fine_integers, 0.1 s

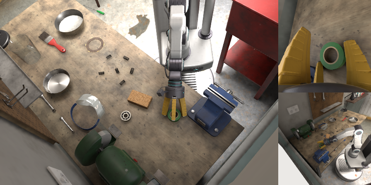R 559 -50 29, 80 -8 -59, -38 -83 -40, 79. Camera 958 -56 1129, -43 -13 -89, -1 99 -14
55920,-5047,2943,-25159,8112,-13153,7942

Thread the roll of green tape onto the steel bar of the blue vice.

55909,-5021,2941,-25159,8108,-13143,5453
